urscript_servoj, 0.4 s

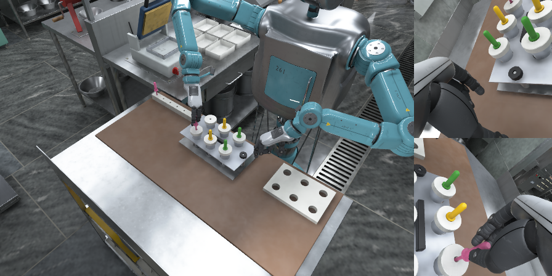R joints -48 130 33 119 72 -19 31, 465 -205 1028, 7 0 -100, 71 71 5, 4, tips 15 38 124, 21 56 125, 4 57 125. L joints 72 49 -77 124 56 -62 32, 425 105 1003, 0 0 -100, -70 71 0, 46, tips 15 -5 125, 15 -88 126, 6 -43 74. Torso joints 366. Base. Camera 1057 378 1798, -51 -45 -73, -65 76 -2
servoj([-0.8402, 2.2636, 0.5692, 2.0795, 1.2568, -0.3274, 0.5440]) # right
rq_move(244) # right
set_thumb([0.015, 0.038, 0.124]) # right
set_index([0.021, 0.056, 0.125]) # right
set_middle([0.004, 0.057, 0.125]) # right
servoj([1.2490, 0.8473, -1.3445, 2.1653, 0.9807, -1.0847, 0.5573]) # left
rq_move(133) # left
set_thumb([0.015, -0.005, 0.125]) # left
set_index([0.015, -0.088, 0.126]) # left
set_middle([0.006, -0.043, 0.074]) # left
set_torso([0.366])
set_base([0.000, 0.000, 0.0000])

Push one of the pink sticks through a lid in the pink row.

servoj([-0.9635, 2.2413, 0.6241, 2.0590, 1.0867, -0.3327, 0.6449]) # right
rq_move(255) # right
set_thumb([0.014, 0.044, 0.122]) # right
set_index([0.021, 0.054, 0.124]) # right
set_middle([0.005, 0.054, 0.124]) # right
set_index([0.015, -0.089, 0.126]) # left
set_base([0.000, 0.000, -0.0003])
